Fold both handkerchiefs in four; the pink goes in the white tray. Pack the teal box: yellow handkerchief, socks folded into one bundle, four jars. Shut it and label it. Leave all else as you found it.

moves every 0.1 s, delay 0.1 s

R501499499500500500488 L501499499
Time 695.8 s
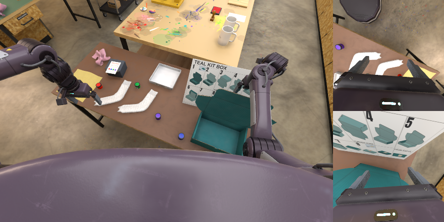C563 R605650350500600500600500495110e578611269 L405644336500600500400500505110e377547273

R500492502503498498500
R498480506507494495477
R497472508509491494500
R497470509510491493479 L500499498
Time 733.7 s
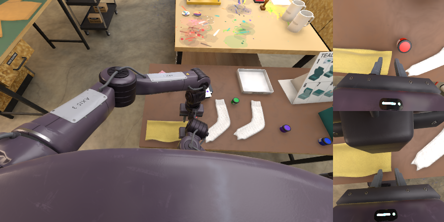C563 R529672301501599515600500495034e572620227 L531672323500599488600500495034e468575308

R499499499
R498499499
hold
hold
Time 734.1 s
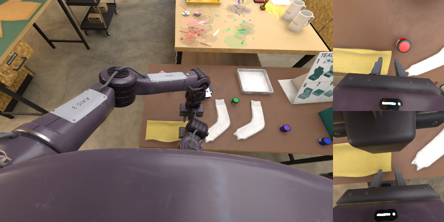C563 R528672301501599515600500495034e572620227 L531672322500599488600500495034e467575308

hold
R498506500501500501500 L498507499500500502500
R497514501501500502500e454499463 L497515499500500503500
R497518500500500503500e451495464 L496517497501500503500
R498517501500500503500 L496516498501500503500
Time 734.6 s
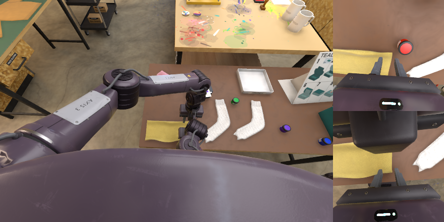C563 R528676301498599516600503495034e557619216 L530677322497599488600503495034e471577305

R499512500 L498512499
R499507500 L499507500
R500505500 L499504500
R499504499 L499503499
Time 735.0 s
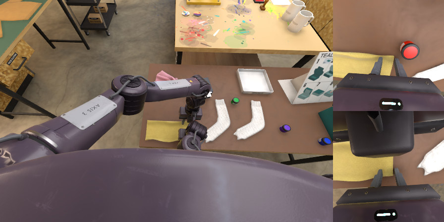C563 R528681302496599516600505495034e550617212 L530681322494599488600505495034e474579303

R499503498 L499503499
R499503499 L499503499
R499502499 L499502499
hold
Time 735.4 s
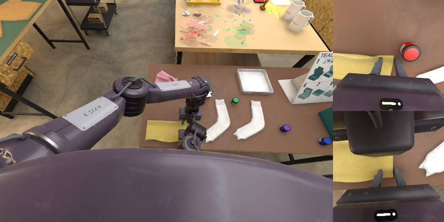C563 R528683302496599516600505495034e548617211 L530683323495599488600505495034e475580303

hold
R500501499500500501495 L499501499500500501495
R500501499500500501490 L499501499500500501490
R500501499500500501500
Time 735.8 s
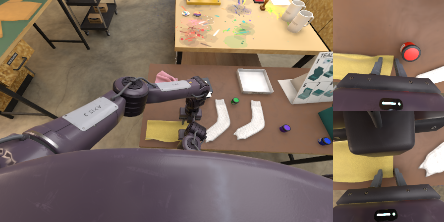C563 R528683302495599516600505495034e548617211 L530683323494599488600505495034e476580303

R499501499500500502487 L499502499500500500485
hold
R497501500500500501494 L495501499500500501490
R498501500500500501500 L495501499
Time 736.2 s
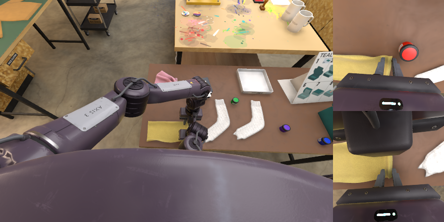C563 R528683302494599516600507494015e545616210 L530683323495599488600505495014e475580303

R498501500500500502495 L497501499500500501497
Re495497496
R499501499501500501497 L499501499500500500497
hold
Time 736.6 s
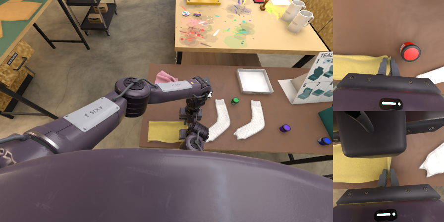C563 R528683302492598516599509495006e544615209 L530683323493599488600506495006e476580302

R499501499500500501500e498500499
Re500501500
hold
R499501499500500500490
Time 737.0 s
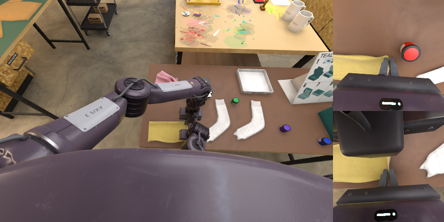C563 R528683302491598517599510495006e544615208 L530683323494599488600506495006e476579302

hold
L499501499500500500495
hold
hold
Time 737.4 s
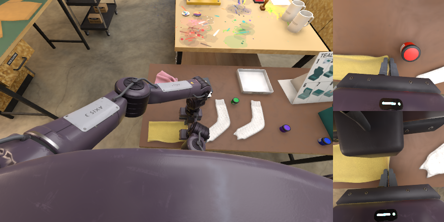C563 R528683302491598517599510495003e544615208 L530683323493599488600506495006e477579302

hold
hold
hold
R496493500500500497500 L495494499499500496500
R492485500500500494500 L492486499499500493500
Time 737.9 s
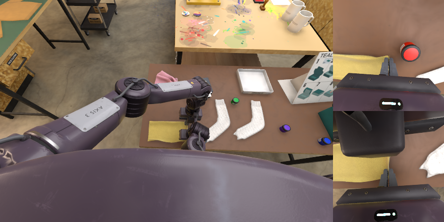C563 R527682302491598516599510494003e548616209 L530682323494599488600505494002e473579304

R490481500499500494500 L489481500500500494500
R488482499499500496500 L488480499500500495500
R487482499499500497500 L487482499500500496500
R486483499499500497500e541499553 L486483499499500497500e473498506
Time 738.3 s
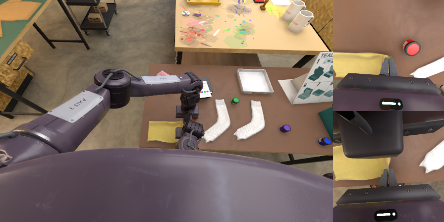C563 R523675302499599516600502495003e569620227 L525675322503599488600497495002e458577310

R486485500499500497500e532495549 L485484499499500497500
R484485500500500497500e519493543 L484486500500500497500
R481486499500500497500e508493538 L482488500500500497500
R481488499499500497500 L481489499499500496500
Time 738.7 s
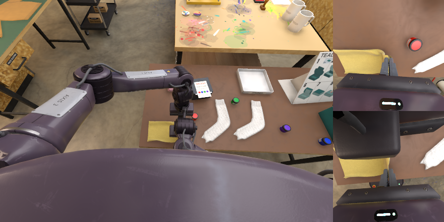C563 R517668302504599516600496494003e580617247 L519668323507599488600492495002e445576311

R480490499499500497500 L480491499499500496500
R479492499500500497500 L480492500500500497500
R480494500500500497500 L480494499500500497500
R480496500500500497500 L480497499500500497500
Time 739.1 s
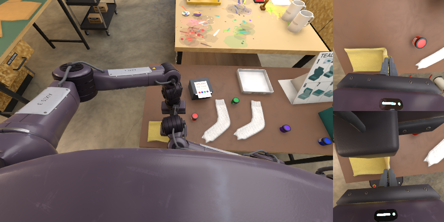C563 R509665302510598516599491494003e577615260 L511665323512598487599487495002e433575311

R480498499500499497500 L480499499500500496500
R480500499500499497500 L480500500500500496500
R480502499499500497500 L480503500500500497500
R481504500499500497500 L481505500500500497500
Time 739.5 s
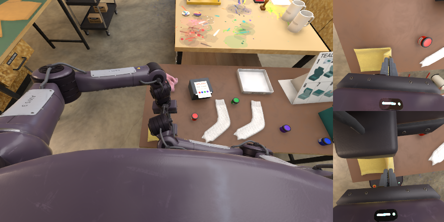C563 R500665302514598515599486495003e569615265 L502664323518598487598481495002e422575308

R482506500500500497500 L482507499499500497500
R483508499500500497500 L482508499500500497500
R484510499500500497500 L484510499500500496500
R485510499500500497500 L486510499500500497500
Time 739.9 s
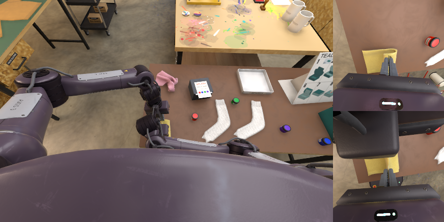C563 R492668303519597514598481495003e559615267 L494668323522597487597477495002e414576304

R491506499 L491506500500500498500
hold
hold
hold
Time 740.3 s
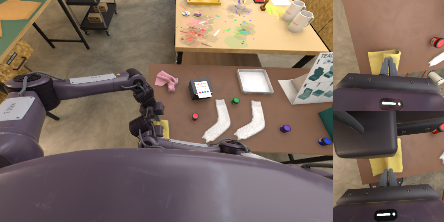C563 R489670303521597514598479495003e556615266 L491670323525596486596474495002e412576303

hold
hold
R497503498500500499500 L497504498
R495507498 L493508497500500501500
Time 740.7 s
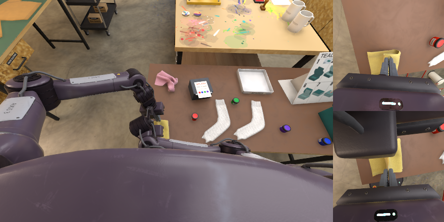C563 R489671303522597514598479495003e555616266 L490670323525596486596474495002e411576302

R494508497500500498500 L491509497
R494508497 L492508497
R494508497501500499500 L492508497501500501500
R494508497500500499500 L492508498
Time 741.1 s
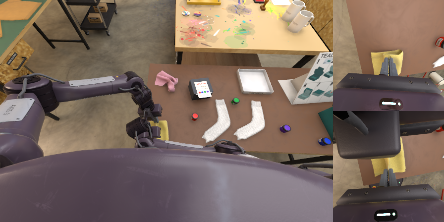C563 R486675302524596514597477495003e551616264 L487675322524596486597475495002e410577301

R495508497 L494508498
R497509498 L496509498
R497508499 L497509498
R497508498 L497508498
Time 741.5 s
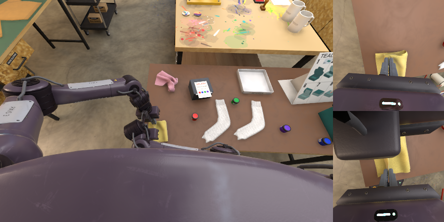C563 R484679301525596514597476495003e547617262 L484679322523596487597476495002e409579300

L498504499
hold
R501500499
hold
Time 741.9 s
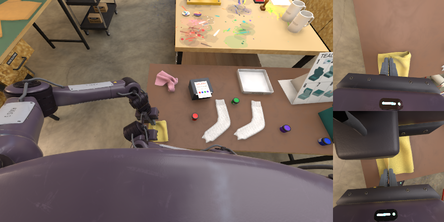C563 R483680301525596514597476495003e546617261 L483680322523596487597476494002e409579300

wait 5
R501499499500500500510 L501499499500500500511
hold
hold
hold
hold
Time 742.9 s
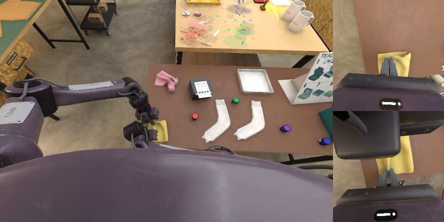C563 R483680301525596514597476495013e546617261 L483680322523596487597476495012e409579300

L501499499
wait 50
R502499499
hold
hold
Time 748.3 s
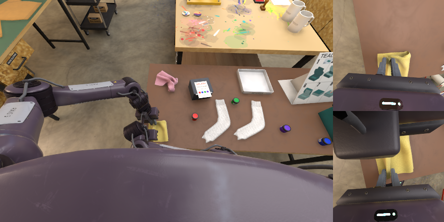C563 R483680301525596514597476495013e547617261 L483680322523596487597476495013e409579300

hold
R498500499501500501500 L498500499500500502500
R495500499501500503500 L495500499500500503500
R494500499500500504500 L494499499500500504500
R494499499500500504500 L493499499500500504500
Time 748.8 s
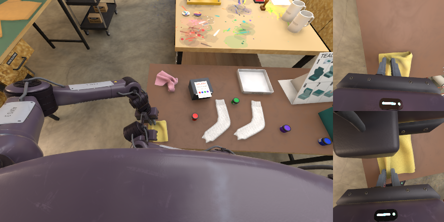C563 R481681301521597515598479495013e546617259 L481680322520597487598479495013e410579300

R493499499500500504500 L493499499501500504500
R492500499501500505500 L492500499501500505500
R492500499501500505500 L492500499500500506500
R492499499501500505500 L492500499500500506500
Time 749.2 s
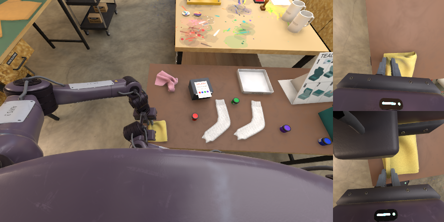C563 R477681301515598515599486494013e545618256 L478681322513598487599486495013e411578301

R492499499500500506500e501503490 L492500499500500505500
R493498499500500506503e502503490 L492498499500500505504
R496493499501500504500e503501495 L494492499500500505500
R499486499501500504507e505500500 L497485499501500504507
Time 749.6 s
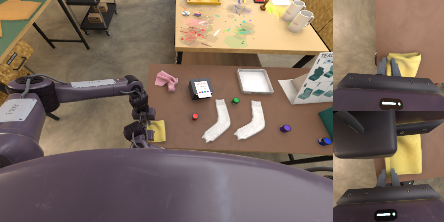C563 R474679301508598516600493494013e546619252 L474679322505599487600494495013e412577302

R501482500500500503500e507501502 L499482500501500503500
R501482499500500503506e506501504 L499482499500500503504
R501482499500500503500e505500504 L498482499500500503500
R501483499500500503500 L498483499500500503500e503487507
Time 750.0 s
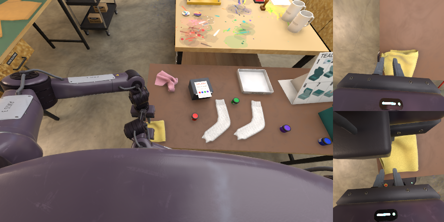C563 R474672301503599516600498494024e549619254 L473672322501599488600498495024e411573303

R500489499 L500489500
hold
hold
hold
R499507499500500499500 L498507498
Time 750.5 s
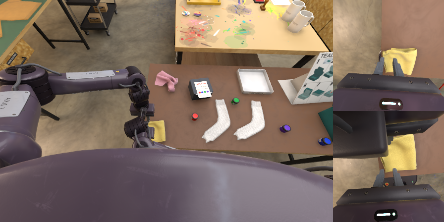C563 R474669301501599516600500494024e550619254 L473669322500599488600500495024e411571305

R497515498500500498497 L496514497500500499503
R495517496500500498500 L494518496500500498500
R495516497500500498500 L494516497500500497500
R498513498 L497513498
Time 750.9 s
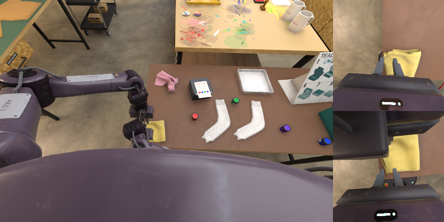C563 R472675301504599515600497494024e546619252 L471676321502599488600498495027e409574302

R500509498 L500509499
R502508499 L502508499
R501507500e501501496 L502507499
R500507499 L501507499
